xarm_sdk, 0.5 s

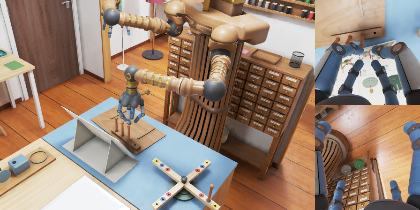R 321 -690 321, 1 0 -100, -78 -63 -1, 195, tips 0 -110 179, 109 0 179, 0 109 179, -109 0 179. L 662 222 194, 5 3 -100, -77 64 -2, 34, tips 0 27 179, 26 0 179, 1 -27 179, -27 0 179. Base. Camera 1245 1351 1204, -45 -68 -58, -85 52 5
right.set_servo_cartesian([321.3, -690.2, 321.5, -179.7, -0.3, -51.1])
right.set_gripper_position(850)
right.move_thumb(0.0, -109.6, 178.9)
right.move_index(109.4, 0.0, 179.0)
right.move_middle(0.0, 109.4, 179.0)
right.move_ring(-109.4, 0.0, 179.0)
left.set_servo_cartesian([661.9, 221.9, 194.5, -179.0, 3.1, -129.7])
left.set_gripper_position(149)
left.move_thumb(0.0, 26.8, 179.0)
left.move_index(26.2, 0.3, 178.8)
left.move_middle(0.5, -27.0, 179.1)
left.move_ring(-26.9, -0.2, 178.8)
base.move(0.0, 0.0, 0.0)

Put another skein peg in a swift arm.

right.set_servo_cartesian([320.8, -690.0, 321.6, -179.6, -0.4, -51.1])
left.set_servo_cartesian([666.0, 203.3, 167.9, -180.1, 0.1, -130.9])
left.set_gripper_position(148)
left.move_index(25.6, 0.3, 178.2)
left.move_middle(0.5, -26.9, 179.1)
left.move_ring(-26.6, -0.2, 178.8)
